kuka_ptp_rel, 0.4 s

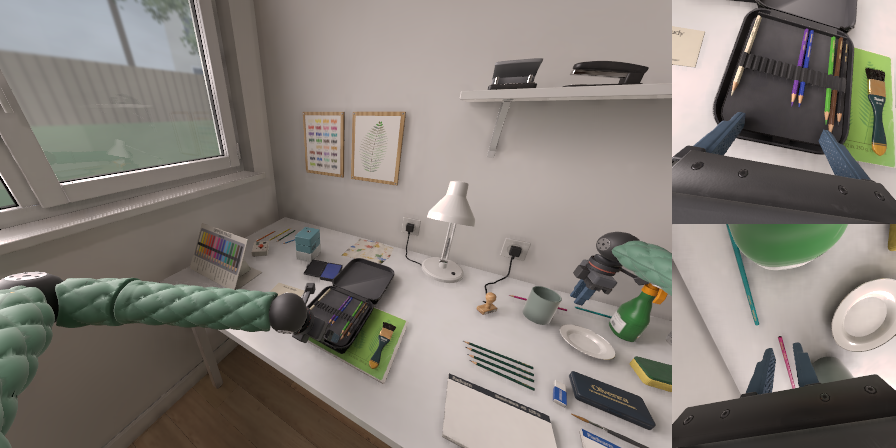R joints 70 60 -70 61 86 -85 108, 871 -710 69, 3 10 -99, -95 31 0, 26. L joints 75 54 -97 132 39 -65 66, 639 131 51, 52 -22 -83, -39 -92 0, 104. Torso joints 588. Base. Camera 151 10 640, 89 13 -43, 14 -99 0

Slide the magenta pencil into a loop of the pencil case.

R: PTP_REL {A1 -0.61, A2 -0.86, A3 0.01, A4 -0.48, A5 -0.29, A6 0.70, A7 0.27}
